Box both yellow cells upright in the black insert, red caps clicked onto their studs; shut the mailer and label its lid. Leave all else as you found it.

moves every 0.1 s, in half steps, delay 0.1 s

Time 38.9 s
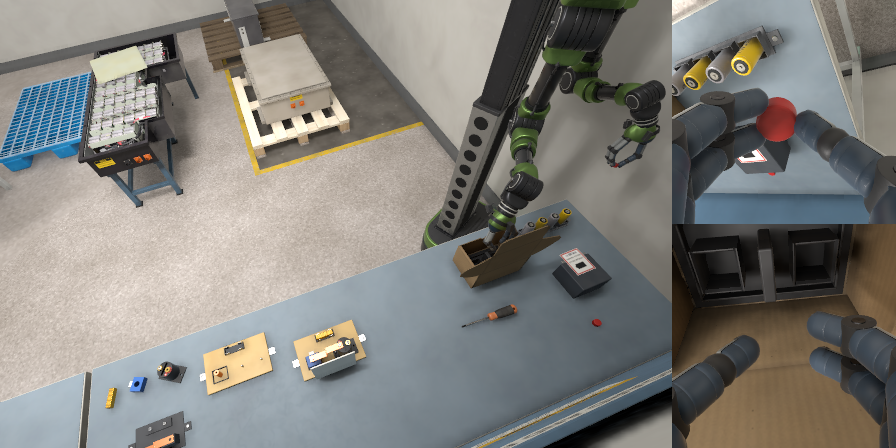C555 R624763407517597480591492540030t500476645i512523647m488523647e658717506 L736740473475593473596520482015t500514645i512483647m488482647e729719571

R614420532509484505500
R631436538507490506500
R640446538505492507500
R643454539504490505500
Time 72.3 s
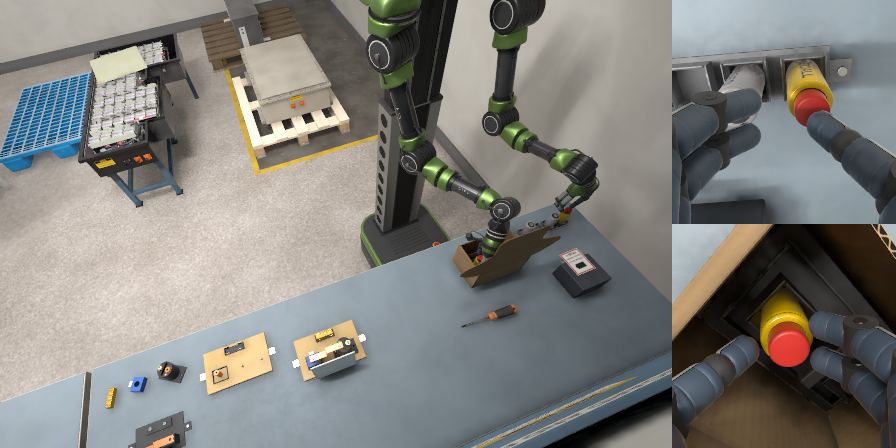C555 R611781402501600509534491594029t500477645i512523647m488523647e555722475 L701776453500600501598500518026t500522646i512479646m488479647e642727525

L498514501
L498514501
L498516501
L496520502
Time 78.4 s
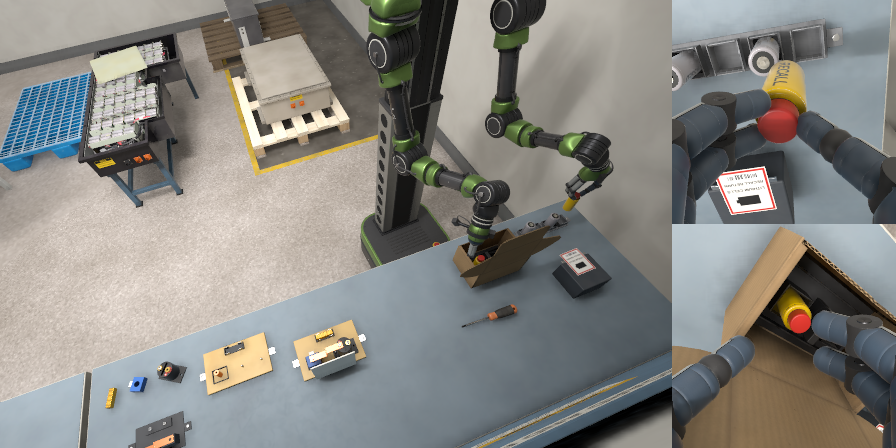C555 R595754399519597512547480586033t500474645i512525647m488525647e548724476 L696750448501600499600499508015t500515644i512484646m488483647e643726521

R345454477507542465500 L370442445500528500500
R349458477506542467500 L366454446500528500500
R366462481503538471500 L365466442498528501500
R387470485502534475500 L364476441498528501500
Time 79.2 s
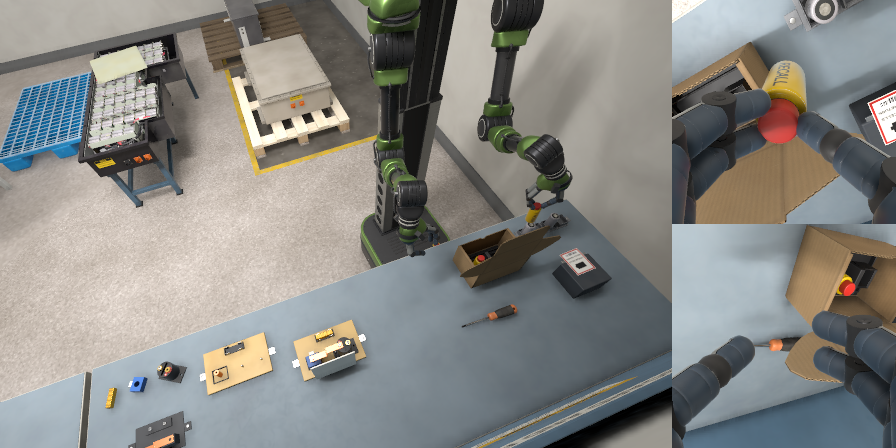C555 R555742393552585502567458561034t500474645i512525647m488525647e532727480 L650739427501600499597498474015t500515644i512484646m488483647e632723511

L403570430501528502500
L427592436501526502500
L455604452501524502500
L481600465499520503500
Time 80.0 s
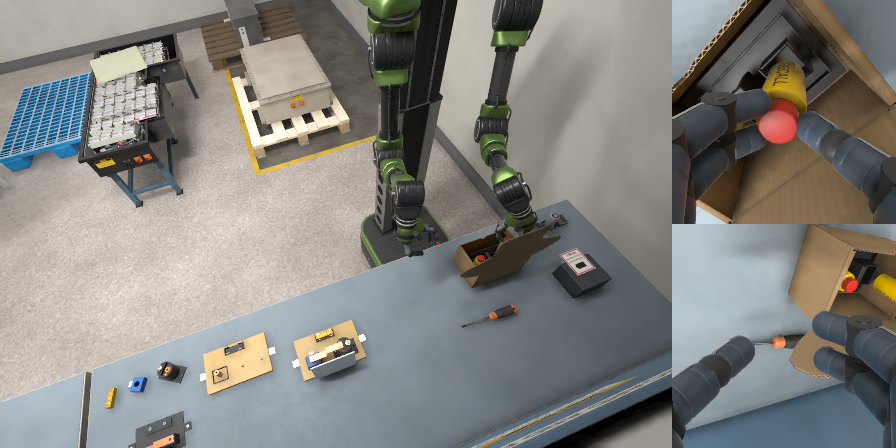C555 R554742393553585501567458561034t500474645i512525647m488525647e531727480 L632765411501600500587500451015t500515644i512484646m488483647e626720505

hold
hold
L501498502
hold
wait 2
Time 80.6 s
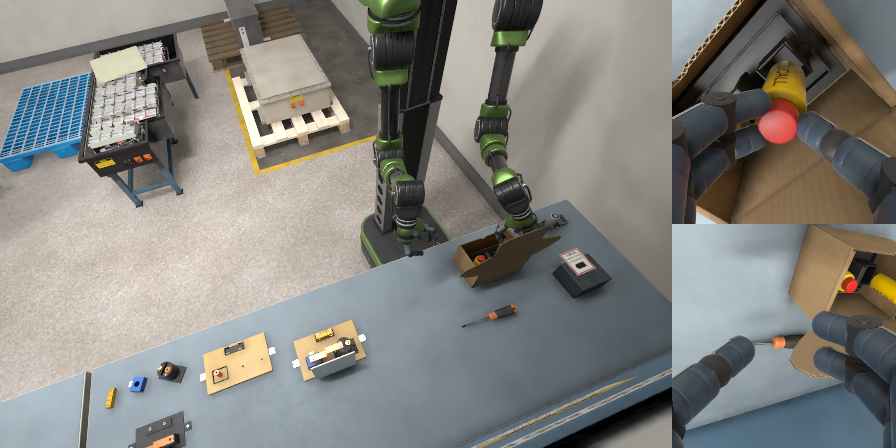C555 R554742393553585501567458561034t500474645i512525647m488525647e531727480 L632766411500600499587500450015t500515644i512484646m488483647e627721505

R502498504 L502498504
L504498505
hold
R502498504
hold
R502498504
hold
L501500502501500502500
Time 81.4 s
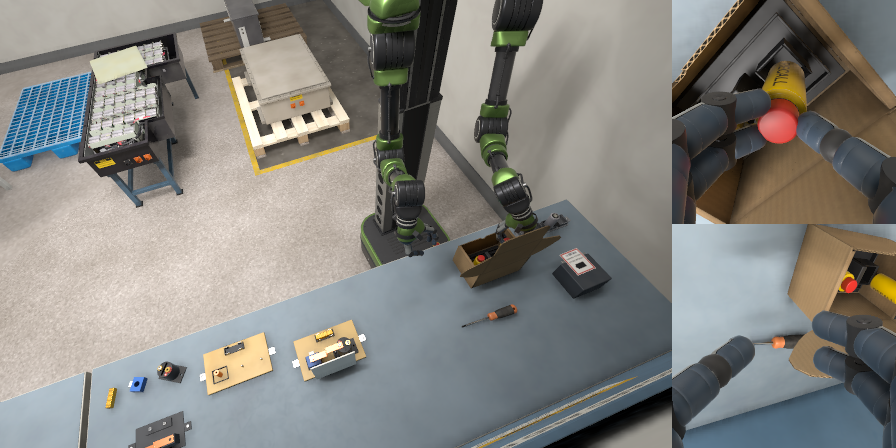C555 R554742393553585501567458561034t500474645i512525647m488525647e531727480 L633766411500600499587500450015t500515644i512484646m488483647e627721505

L502506499503500507500
L504514498504500509500
L506524499504500509500
L504530500503500507500
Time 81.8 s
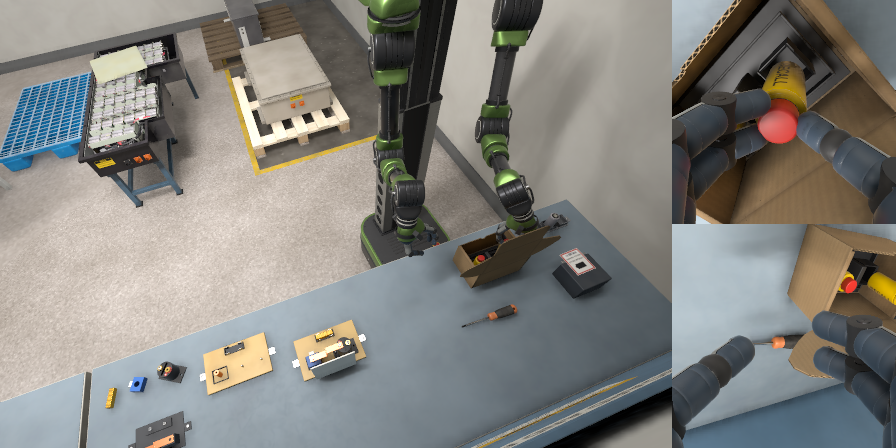C555 R554742393553585501567458561034t500474645i512525647m488525647e531727480 L633768410497600501587504450015t500515644i512484646m488483647e627720504

L503534501
L501536502
L502542504
L502540504
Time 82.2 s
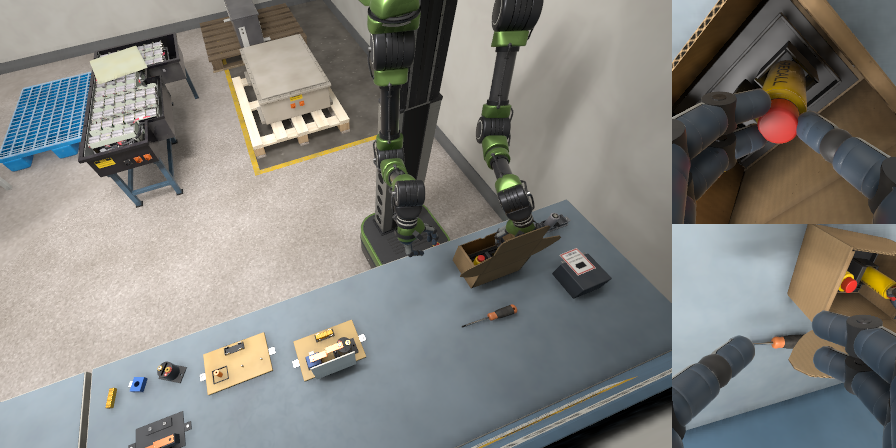C555 R554742393553585501567458561034t500474645i512525647m488525647e531727480 L633774410494600503587506450015t500515644i512484646m488483647e628720504

L502534504
L501524502t500495498i500504499m500506498
Lt500501500i500501500m500501500
Lt500501500i500498500m500498500
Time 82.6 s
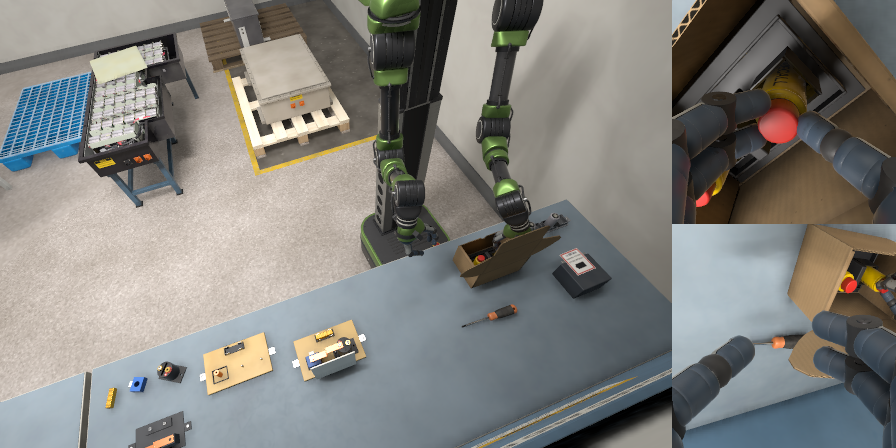C555 R554742393553585501567458561034t500474645i512525647m488525647e531727480 L633780410494600503587506450015t500516644i512484646m488483647e628720504

Lt500502500i500497500m500497500
L500498504t500503500i500496500m500496500
Lt500503500m500496500
Lt500503500
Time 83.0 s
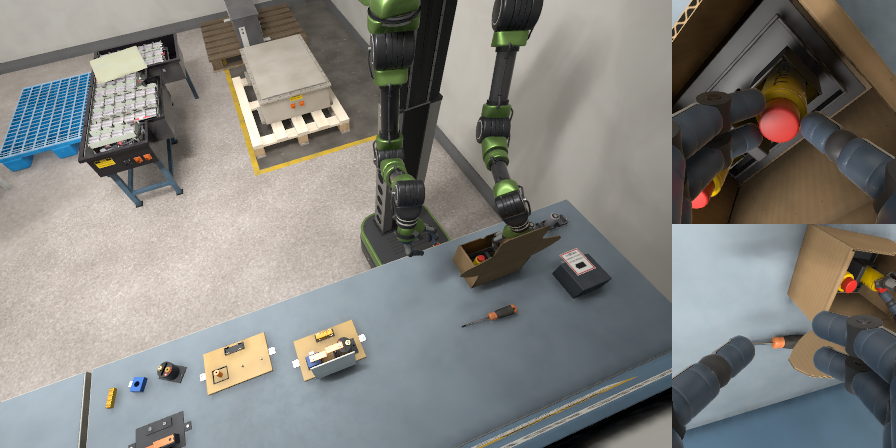C555 R554742393553585501567458561034t500474645i512525647m488525647e531727480 L633780410494600502587506450022t500519645i512480646m488480647e628720504

Lt500503500i500498500
hold
Lt500502501
Li500499500
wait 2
R508498499498500496500 L501486502
R519498494499500494500 L501470502
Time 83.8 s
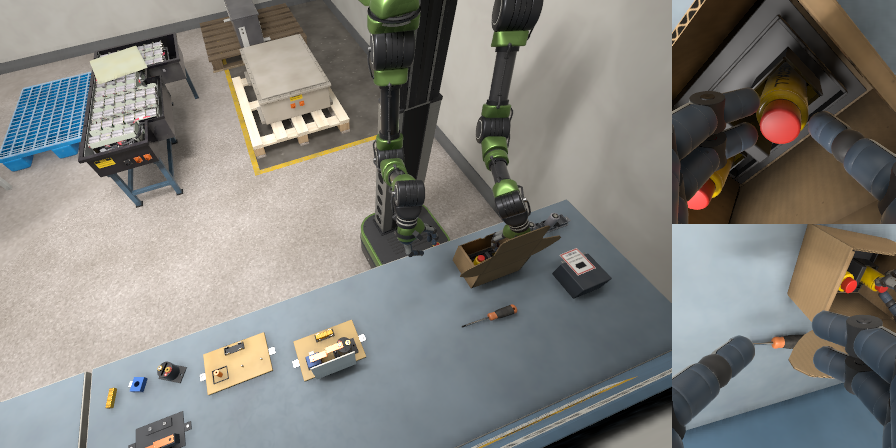C555 R554742393553585501567458561034t500474645i512525647m488525647e531727480 L633780410494600503587506450029t500523646i512478646m488477647e628720504

R535498485498500486500 L501446502
R553498475498500479500 L502428504499500503500t500503500i500497500m500498500
R576498463498500470500 L508404508496496510500
R593498454500502463500 L516390513490490524500i500498500
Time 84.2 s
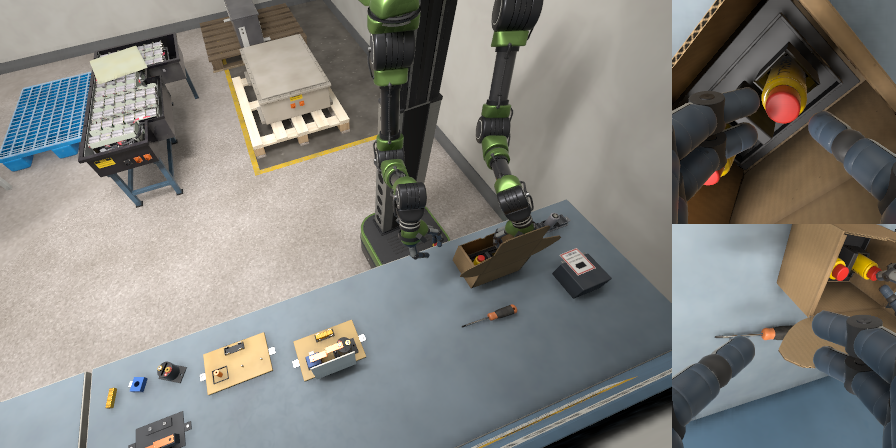C555 R559742390559581500564453561034t500474645i512525647m488525647e532727478 L633773410494600502587506450030t500524646i512477647m488477647e628720504

R604496449500504459500 L531382517486482539500
R606496448500506459500 L545384520482476549500
R597496457501506462500 L561392522478472555500
R580496464503506471500 L573402523476468556500
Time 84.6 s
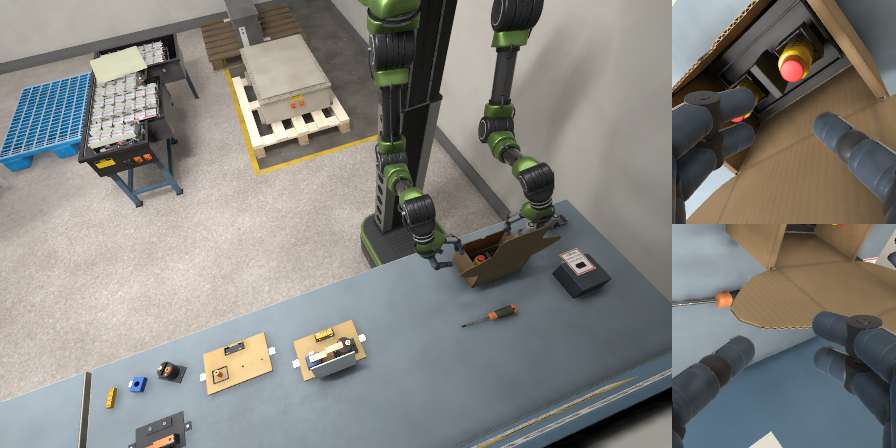C555 R577742381575566500553440560034t500474645i512525647m488525647e533725473 L637753412475597493588520457034t500526646i512475647m488475647e632721506

R556498474502504480500 L587418520476466556500
R537498484501502487500 L597434513475464554500
R518498492 L599464493476462551500
R508498499500502496500 L596492474477462549500
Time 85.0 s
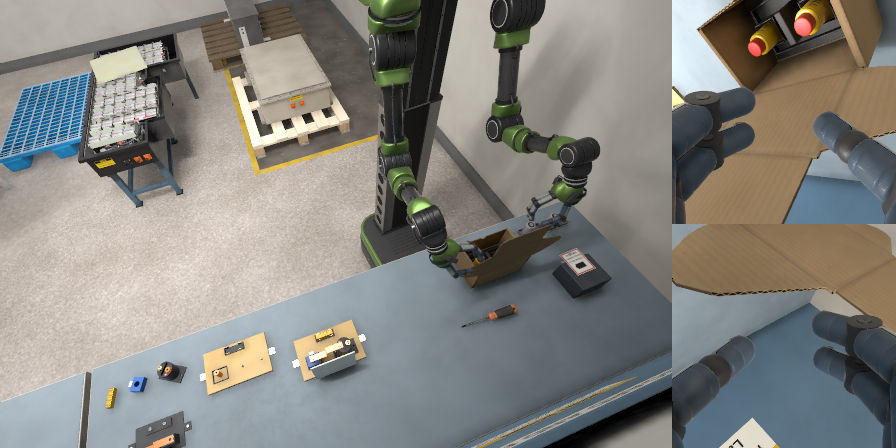C555 R588741375584554499545432558034t500474645i512525647m488525647e535723469 L650738414448581472585544470034t500526646i512475647m488475647e642722510

L579514460479464544500
L559526455483468536500
L536526463487474525500
L522520475492482517500
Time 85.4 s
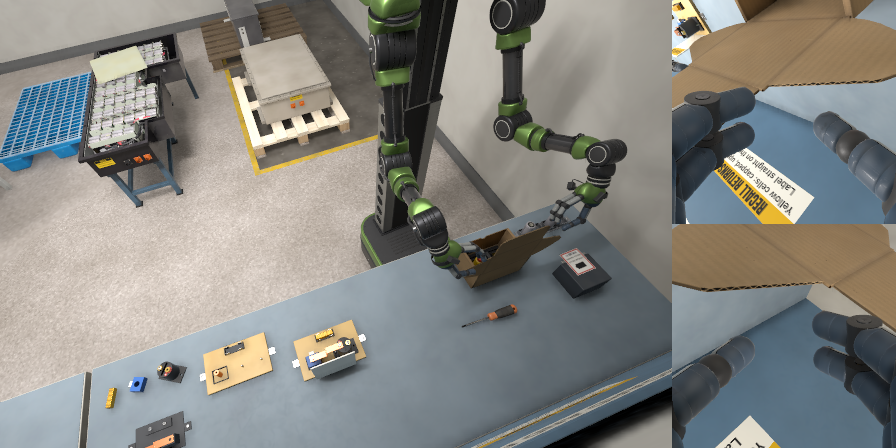C555 R590741375585553498544431558034t500474645i512525647m488525647e535723468 L665738408437560451575563481034t500526646i512475647m488475647e649721511

L510512487495490509500
hold
hold
hold
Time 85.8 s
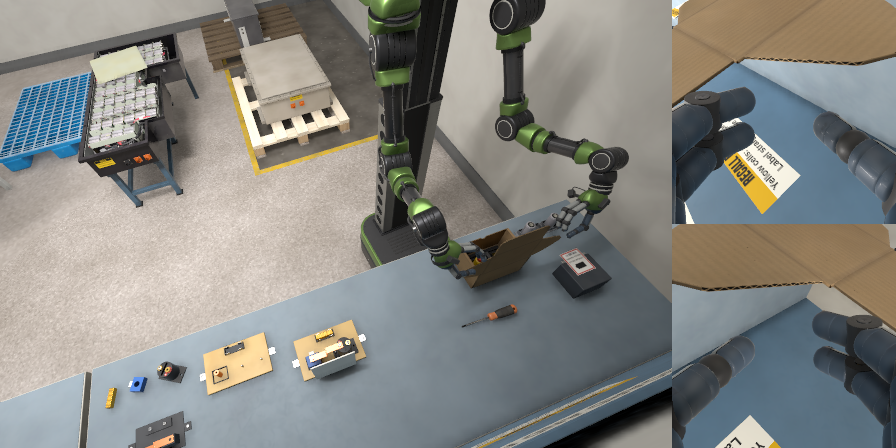C555 R589741375585553498544431558034t500474645i512525647m488525647e535723469 L667741404437553444571568484034t500526646i512475647m488475647e650721511

hold
L499498503
R498498501
L497498503
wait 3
R500512504 L496512502
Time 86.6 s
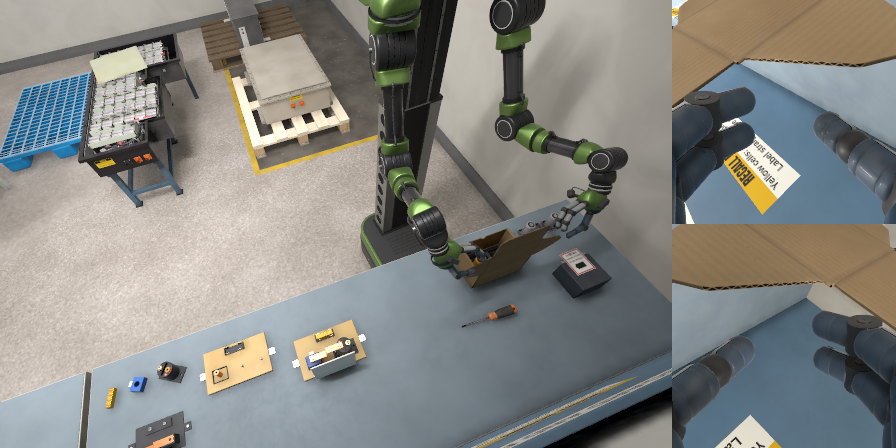C555 R589741375585553498544431558034t500474645i512525647m488525647e535723468 L667741404437554444572568485034t500526646i512475647m488475647e650721511

R502528506498498501500 L494526502
R504548509 L493546503
R504556514 L490556507
R497548528 L485548522
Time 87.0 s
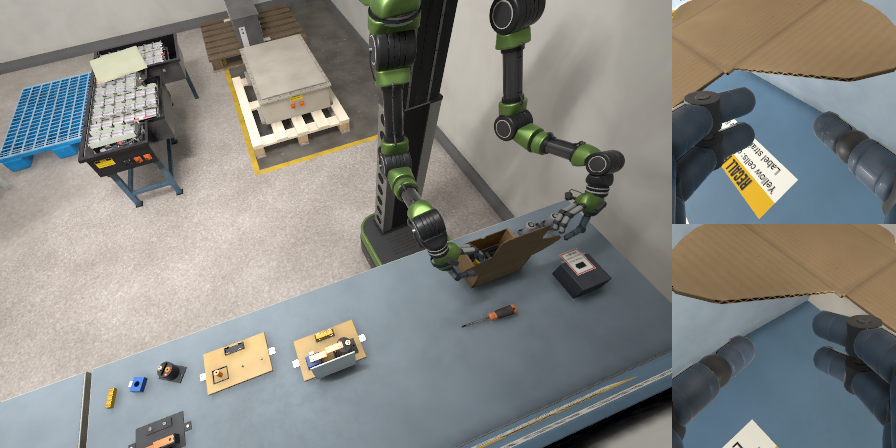C555 R590746375585553498544432558034t500474645i512525647m488525647e535724470 L666745404437554444571568485034t500526646i512475647m488475647e649722512

R489530541 L480530541
R485514556 L474514552
R487506562 L470508556
R493506564 L464506552
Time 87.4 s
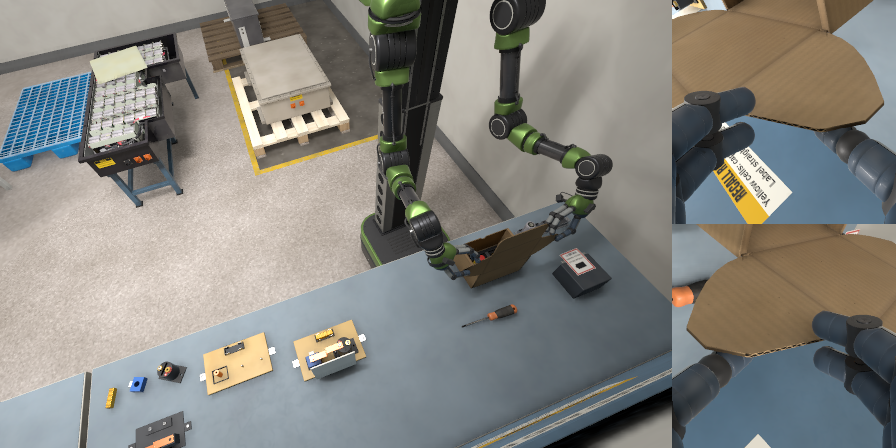C555 R589752381585553498544432559034t500474645i512525647m488525647e534726477 L664752409437554444572568485034t500526646i512475647m488475647e645725518

R501508563 L459508548
R510510563 L452510540
R518510562 L447510534
R527510558 L442510527
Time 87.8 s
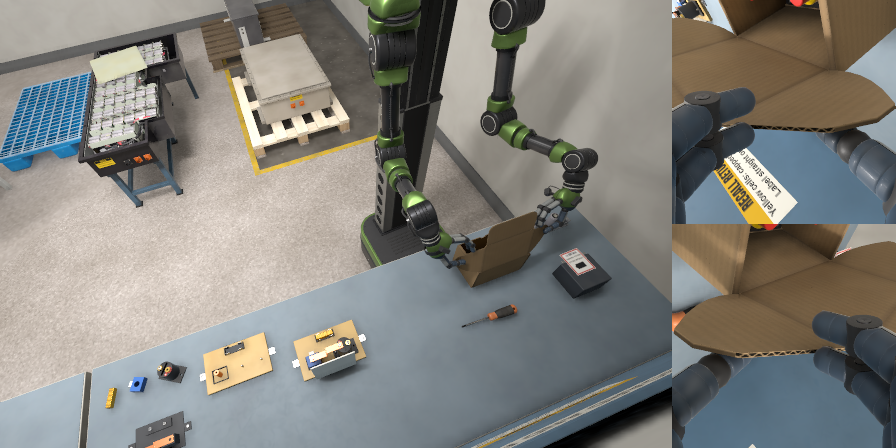C555 R588754392585553498544432559034t500473645i512525647m488525647e533728487 L657753417437554444572568485034t500527646i512475647m488475647e640727527

R534510553 L439510520t500499499
R540510548 L437510510t500498499
R544512542 L440512502
R544510531t500501500 L448510496
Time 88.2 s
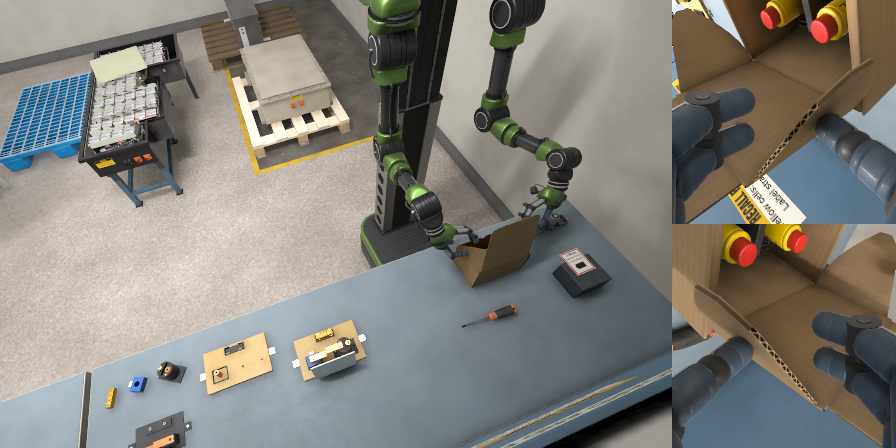C555 R594756401585553498544432559034t500473645i512525647m488525647e532729494 L647755421437554444572568485035t500527645i512475647m488475647e636729533

R539510525i500495500m500495500 L456510495t500501500i500504500m500505500
R525508513497500499500t500500501i500494500m500494500 L473508494497502499500i500505500m500506499
R511508506495500498500t500499500i500494500 L488508497495500498500i500505500m500506500
R503508501492500497500i500494500m500494500 L497508499492500497500i500505500m500506500
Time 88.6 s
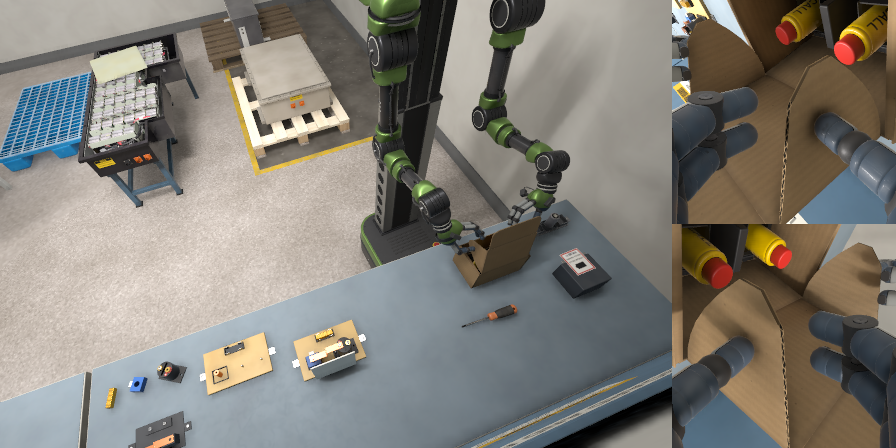C555 R600758405585553498544432559031t500474646i512521647m488521647e531729497 L639757420437554444572568484032t500527645i512478647m488479647e635729535

R497510499492500497500i500494500m500494500 L500510500490500498500i500505500m500505500
R497510499492500497500i500494500m500494500 L503510501490500498500i500505500m500505500
R497508499492500497500i500494500m500494500 L503508501492500497500i500505500m500505500
Ri500494499m500494499 L502504499495500498500i500505500m500505500
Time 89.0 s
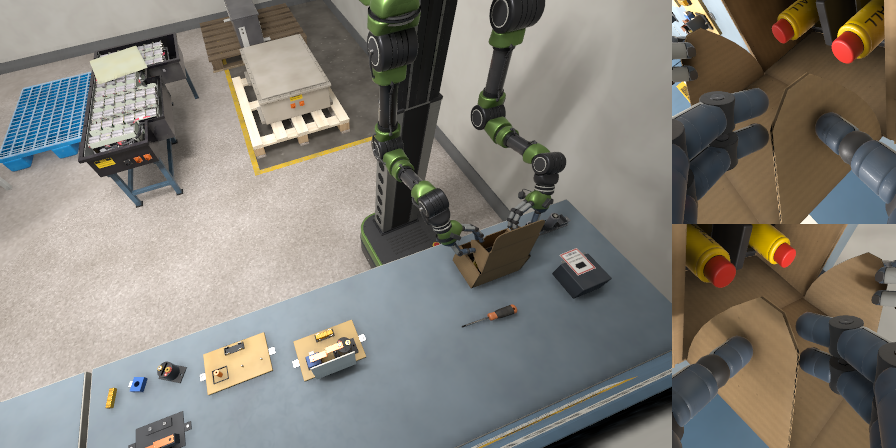C555 R600759405585552496543434562025t500473645i512515647m488515647e531729499 L639759419438552441573566481026t500527645i512483647m488485647e634729537

Ri500494499m500494499 Li500505500m500505500
Ri500494500m500494500 Li500505500m500506500
Ri500495500 Li500505500m500505500
Ri500498500m500498500 Li500505500m500506500
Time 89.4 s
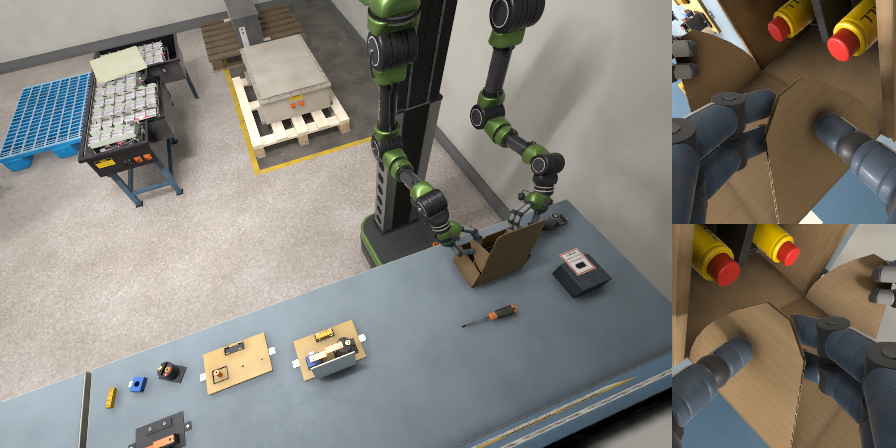C555 R600760405586551494542435563018t500473645i512508647m488508646e530729500 L639760419438551440573565479021t500527645i512489647m488490647e634729537

Rt500504499i500499499m500499499 Li500505500
Rt500506499i500498498m500498498 Lt500498500i500501499m500502499
Lt500495499i500502498m500503498
Rt500506499i500497499m500498499 Lm500502498
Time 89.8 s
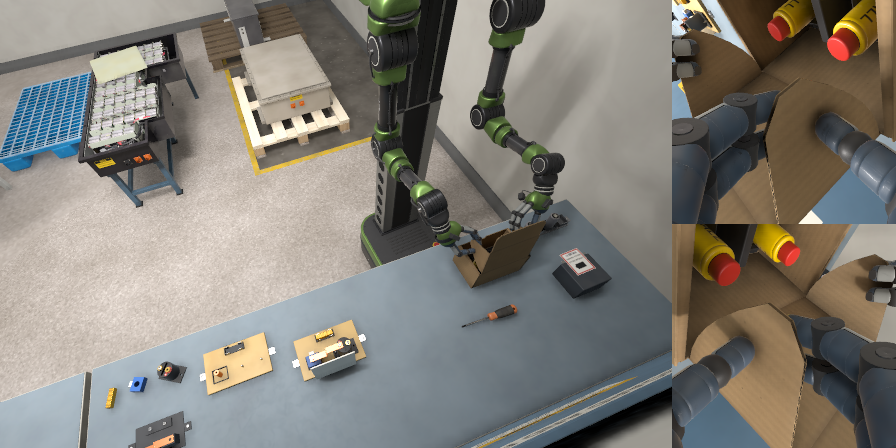C555 R600760404586551494543435563014t500474645i512506646m488505645e530729500 L639760419438551440573565479015t500527645i512494646m488496646e634729537

R500500504497500499500i500496499 L497500503497500499500t500495499i500503499m500503499
R501504506495500498500t500506498i500495498m500497499 L496502506493500499500t500495499
R498508510487500495500t500507498i500494497 L496508510488500497500t500494499i500504499m500503499
R496514515479498492500t500508498i500493497m500496499 L496516515480500493500t500493498i500505498m500503498
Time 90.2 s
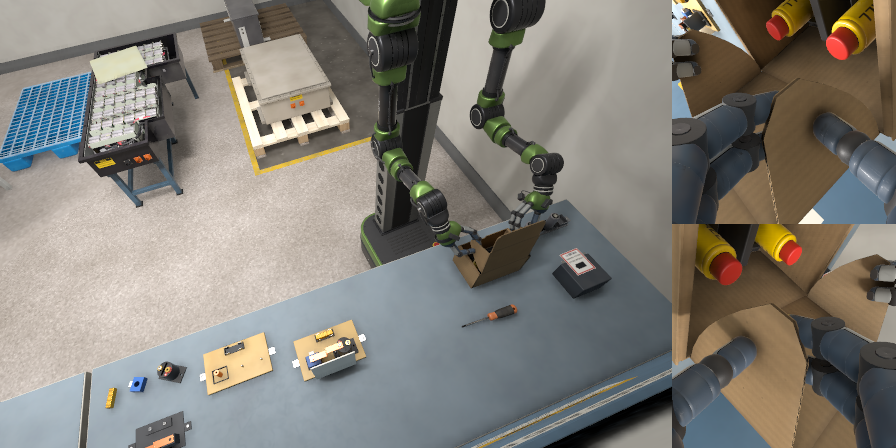C555 R600760405586551493543436564013t500475645i512506646m488504645e530730500 L639760419439550439574564478013t500526645i512494646m488497646e633729538

R494520518474498489500 L494522518472500490500t500492498m500504498
R495524519469498487500i500494498 L493524518467502490500i500505498
R496528517466500486500 L492526517467502488500
R496528517466500486500 L494528516467502488500
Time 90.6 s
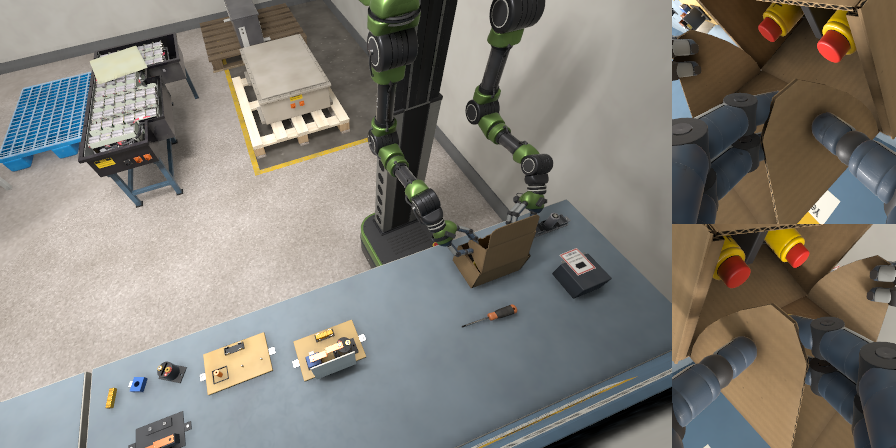C555 R599764407589544486539445574012t500475645i512506646m488504645e527729508 L639764421441544432577555469012t500525644i512495646m488497645e631730546

R494530516466500486500 L496530515465500489500
R493530514466498486500 L496530515465500489500
R491526510470498487500 L499526513469500489500
R492522508476498490500 L500522511475500491500
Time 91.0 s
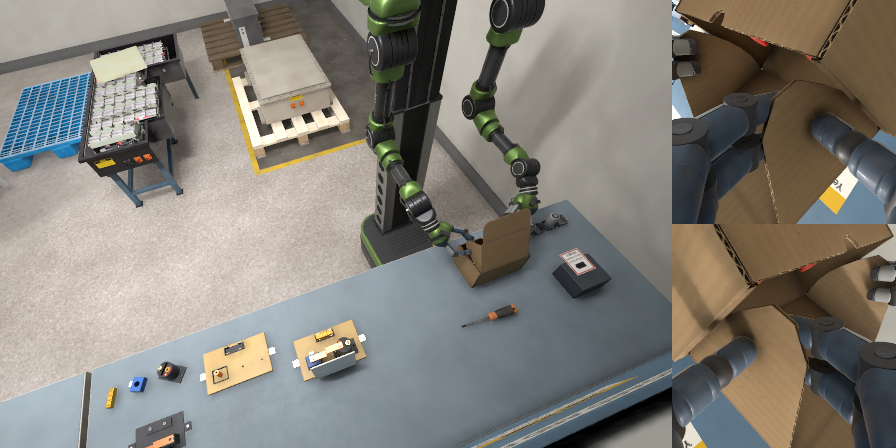C555 R598769409592534478535458584012t500475645i512505646m488504645e525728515 L638768423444533424581542459012t500525644i512495646m488497645e628729553

R495514504484500494500 L501514506482500494500
L500508504
Rt500503499i500498499m500498499
Rt500499500i500501500m500500501
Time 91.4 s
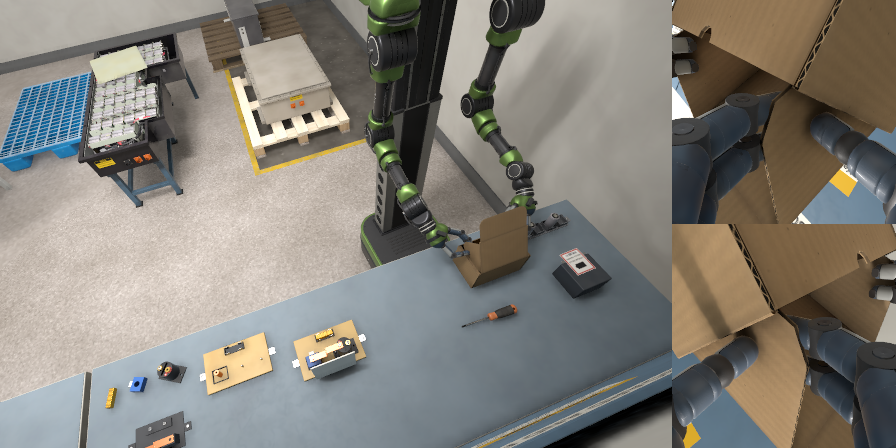C555 R597771409593529475534464587011t500476645i512504646m488504645e524728517 L639771424445528421582536456010t500524644i512496645m488497645e628729555

R500500504t500498500i500502500m500502500 Lm500504498
Rt500497500i500503500m500503500
Rt500496500i500505500m500505499 Li500503499
Rt500494500i500510500m500510500
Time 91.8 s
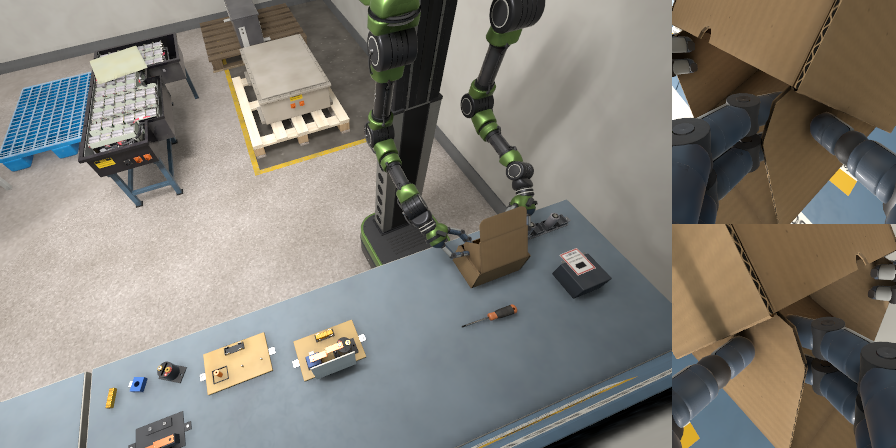C555 R598771409593528476534465587015t500474645i512506646m488505645e524728517 L639771424446528421582535456010t500524644i512496645m488498645e628729556

Rt500494501i500514501m500515501
Rt500494501i500512501
R499492503t500487501i500515501m500516501
R495484504t500480500i500516500m500516501
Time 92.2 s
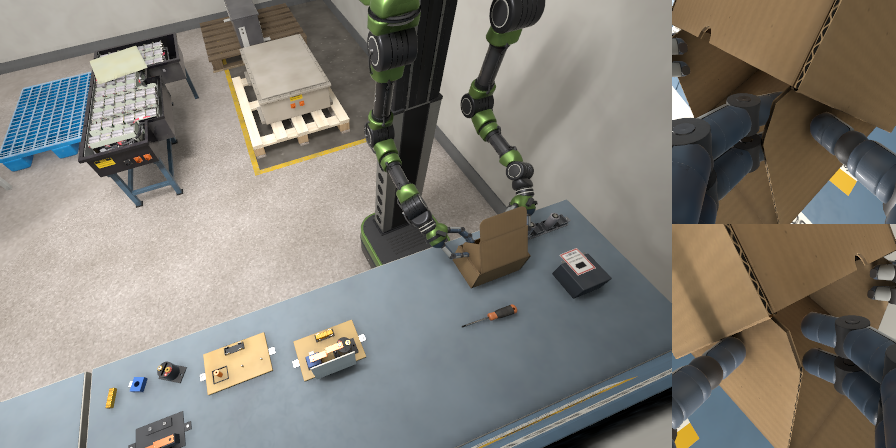C555 R598771409593528476534464587035t500468645i512520647m488519646e524728517 L639771424446528421582535456010t500524644i512496645m488498645e628729556

R489466505t500480499m500513500
R483444505498498501500t500485499
R475428502497494508500t500502500
R467420494494486518500t500510501
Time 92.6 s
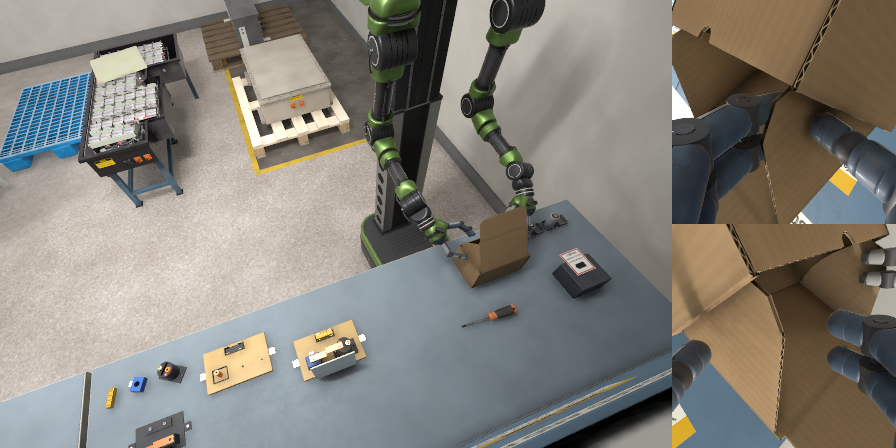C555 R596765410593529476533465588070t500447645i512534647m488534647e524728519 L639771424446528421582535456010t500524644i512496645m488498645e628729556

R456412484491474530500t500514501
R446402475486464543500t500511500
R448394470480458556500t500508500
R461396471475456565500
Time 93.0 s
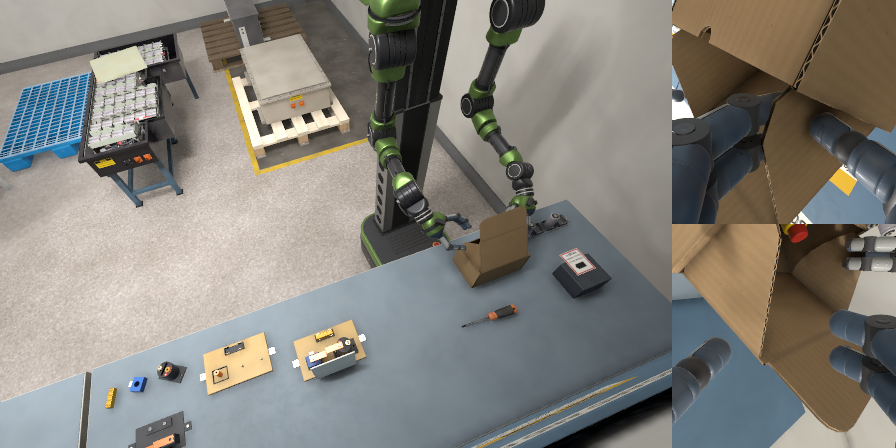C555 R588749407588546488525476594056t500461646i512534647m488534646e527728516 L639771424446528421582535456010t500524644i512496645m488498645e628729556

R491406473469456570500
R525422476465458571500
R554434479459460572500
R571442478454464570500 L497500503500502500500
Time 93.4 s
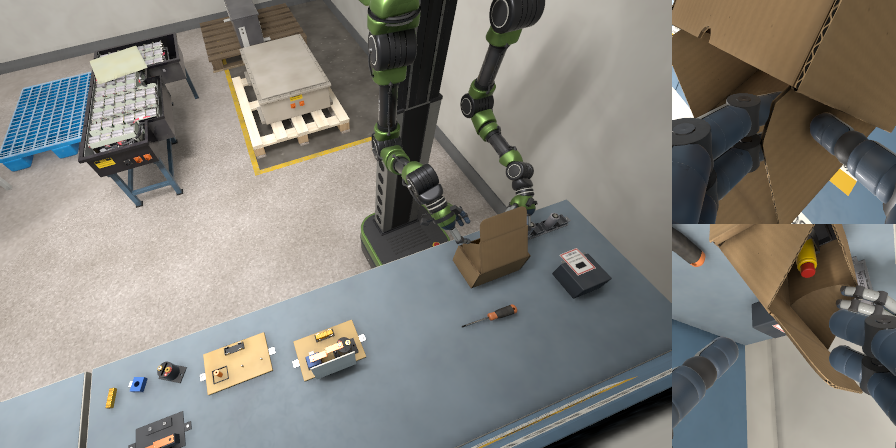C555 R587735402564577497504501600053t500464646i512534647m488534646e530729499 L639771424446528421582535456010t500524644i512496645m488498645e628729556

R578446480450470567500
R579448482446474562500
R580452488446480556500
R580462494450484545500
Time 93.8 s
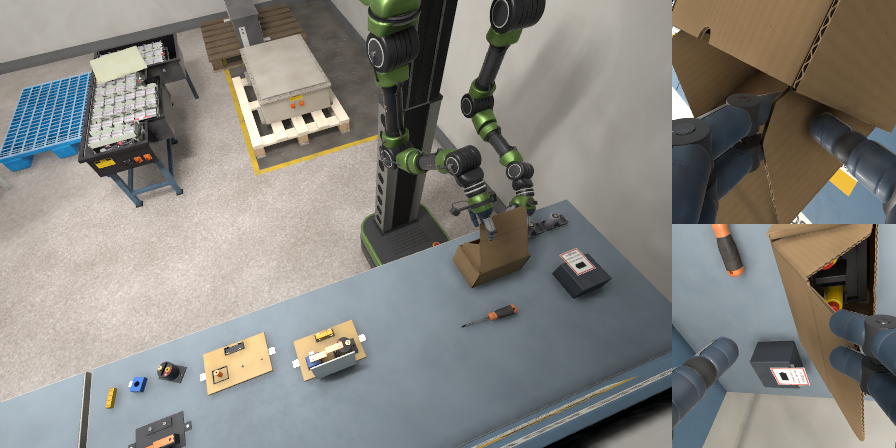C555 R600726398530593480480527594053t500464646i512534647m488534646e539728486 L639771424445528421582535456010t500524644i512496645m488498645e627729556

R582478504461490532500
R583494517477494516500
R575504522488498507500
R557510521
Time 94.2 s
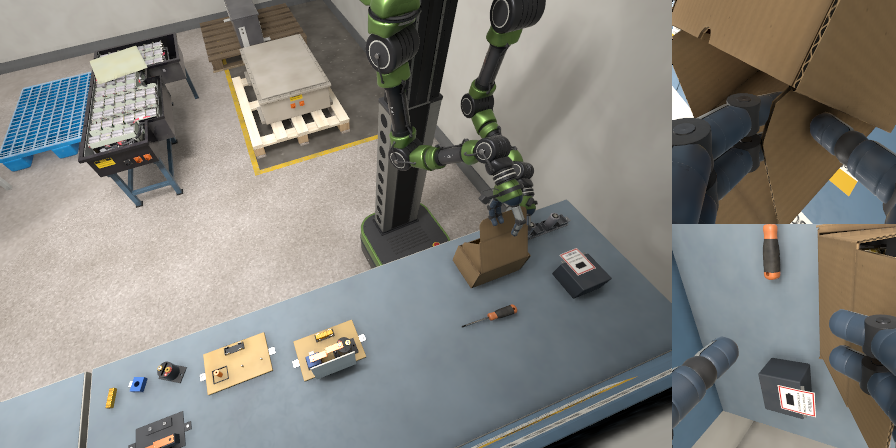C555 R614723398515591461468541585053t500464646i512534647m488534646e547726485 L639771424445528421582535456010t500524644i512496645m488498645e627729556

R535508516
hold
hold
hold
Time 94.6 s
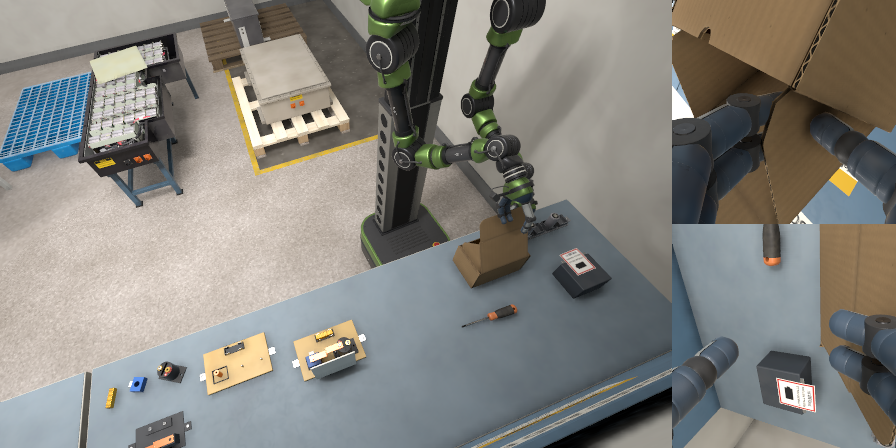C555 R620724400514591460468542585053t500464646i512534647m488534646e550726485 L639771424445528421582535455010t500524644i512496645m488498645e628729556

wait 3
R496498502
hold
hold
R494504511
R490510522
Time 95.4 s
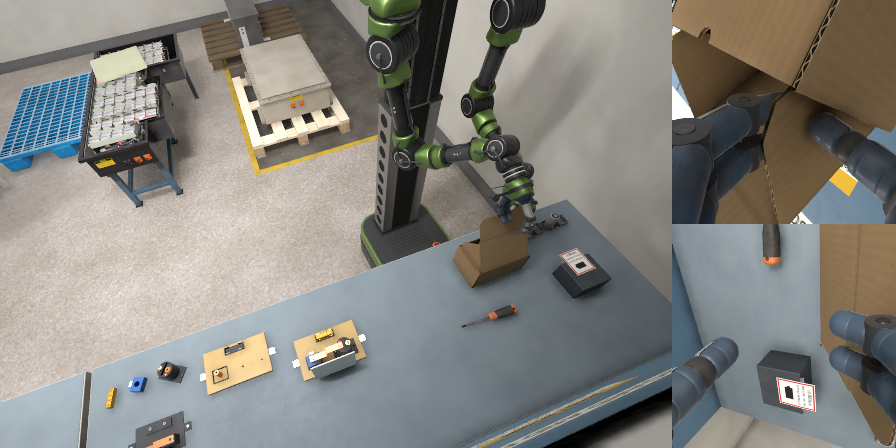C555 R620724400514591460468542585053t500464646i512534647m488534646e550726485 L639771424445528421582535455010t500524644i512496645m488498645e627729556

R484520535
R480530545
R478538551
R480544550
